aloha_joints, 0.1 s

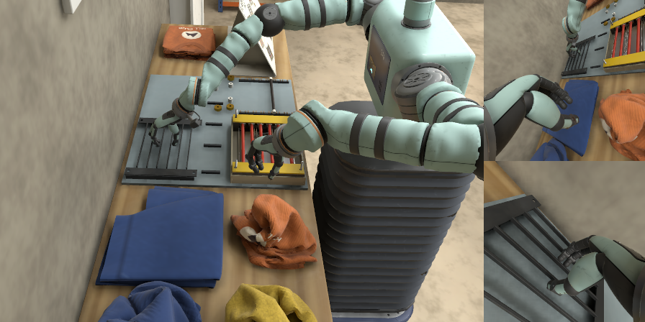R joints 92 16 -114 49 83 -45 90, 654 -38 35, 0 -1 -100, 100 -3 0, 35, tips 13 15 105, 20 63 105, 5 63 106. L joints 67 113 -64 128 125 -47 0, 393 326 259, 0 -1 -100, -77 64 -1, 19, tips 12 -23 105, 20 -55 105, 5 -55 105. Torso joints 265. Base. Camera 480 1065 927, -4 -75 -66, -100 1 5
[1.177, 1.977, -1.121, 2.229, 2.182, -0.815, 0.001, 0.24, 0.012, -0.023, 0.105, 0.020, -0.055, 0.105, 0.005, -0.055, 0.105, 1.603, 0.281, -1.981, 0.862, 1.441, -0.791, 1.563, 0.44, 0.013, 0.015, 0.105, 0.020, 0.063, 0.105, 0.005, 0.063, 0.106, 0.265, 0.000, 0.000, 0.000]

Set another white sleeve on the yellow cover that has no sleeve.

[1.177, 1.977, -1.121, 2.229, 2.183, -0.815, 0.001, 0.24, 0.012, -0.023, 0.105, 0.020, -0.054, 0.105, 0.005, -0.055, 0.105, 1.607, 0.284, -1.981, 0.868, 1.442, -0.794, 1.564, 0.43, 0.013, 0.016, 0.105, 0.020, 0.062, 0.105, 0.005, 0.063, 0.106, 0.265, 0.000, 0.000, 0.000]
